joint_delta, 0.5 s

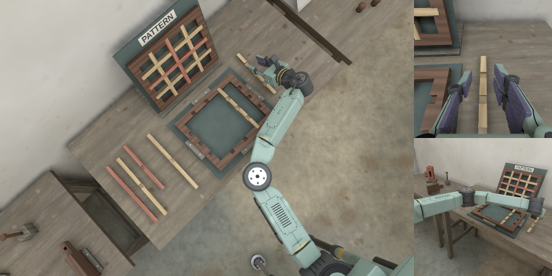R joints 6 88 85 72 146 80 -77, 891 -423 81, 80 -4 -60, -5 -100 0, 38. Torso joints 618. Base. Camera 655 91 1162, 14 -14 -98, -70 -72 0

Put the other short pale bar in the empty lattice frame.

R495478515505518482486490 B500500500
